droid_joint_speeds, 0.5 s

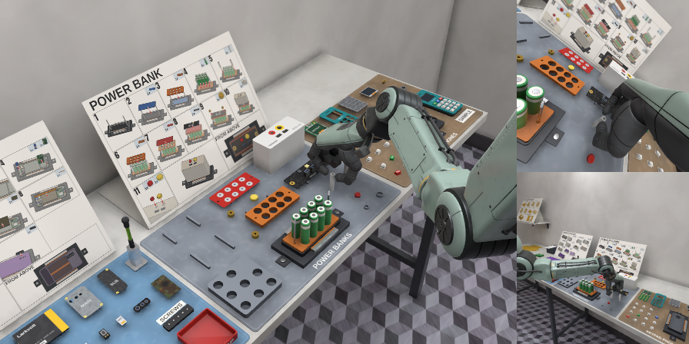R joints 31 15 77 26 -64 -47, 612 -209 855, 1 1 -100, 99 17 1, 8, tips 22 37 129, 24 76 131, 8 52 90, -13 49 80. Torso joints 780. Base. Camera -53 497 1665, 62 -46 -64, -62 -79 -3

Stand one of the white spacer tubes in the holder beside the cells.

[0.00, 0.00, 0.00, 0.00, 0.00, 0.00, 0.99, 0.000, 0.008, -0.001, 0.002, -0.015, 0.001, 0.000, 0.000, 0.000, 0.000, 0.000, 0.000, 0.000, 0.000, 0.000, 0.000]
